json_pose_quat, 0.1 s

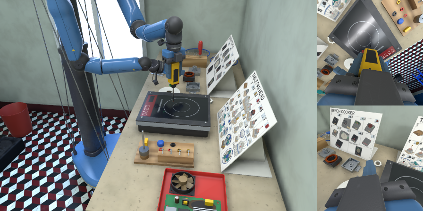R 524 113 189, 70 62 -36, 70 -68 20, 0. L 553 -89 268, 0 0 -100, -59 -80 0, 46. Base. Camera 929 -1043 742, -37 76 -53, 91 42 -3
{"right": {"position": [0.524, 0.113, 0.189], "rotation": [0.142, -0.734, -0.372, -0.550], "gripper": 0.000}, "left": {"position": [0.553, -0.089, 0.268], "rotation": [0.001, -0.950, 0.313, 0.001], "gripper": 0.046}, "base": [0.000, 0.000, 0.000]}

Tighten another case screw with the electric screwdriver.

{"right": {"position": [0.523, 0.112, 0.189]}, "left": {"position": [0.519, -0.139, 0.269], "rotation": [-0.001, -0.930, 0.368, -0.004], "gripper": 0.034}}
